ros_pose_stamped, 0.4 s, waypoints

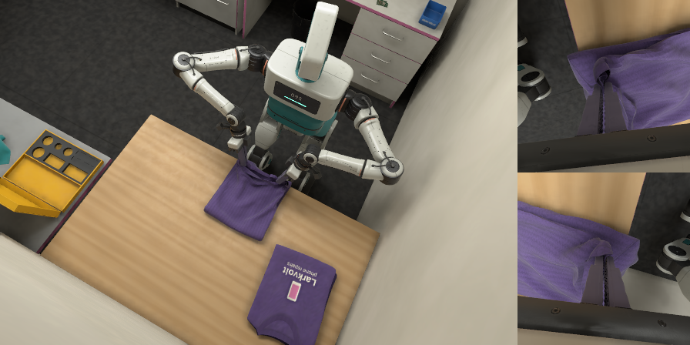R 391 -95 854, 23 31 -92, -97 0 -24, 4. L 386 86 855, 23 -31 -92, 97 0 24, 4. Base. Camera 1094 217 2456, -39 -13 -91, -47 88 8
right_pose: {position: {x: 0.3907, y: -0.0948, z: 0.8540}, orientation: {x: -0.707, y: 0.679, z: 0.027, w: 0.195}}
right_gripper: {position: 0.0037}
left_pose: {position: {x: 0.3857, y: 0.0859, z: 0.8547}, orientation: {x: 0.705, y: 0.682, z: -0.026, w: 0.193}}
left_gripper: {position: 0.0044}
base: {forward: 0.0000, left: 0.0000, turn_left: 0.000}

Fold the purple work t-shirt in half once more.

right_pose: {position: {x: 0.3789, y: -0.0949, z: 0.8351}, orientation: {x: -0.707, y: 0.686, z: 0.059, w: 0.161}}
right_gripper: {position: 0.0000}
left_pose: {position: {x: 0.3741, y: 0.0860, z: 0.8356}, orientation: {x: 0.703, y: 0.690, z: -0.059, w: 0.161}}
left_gripper: {position: 0.0041}
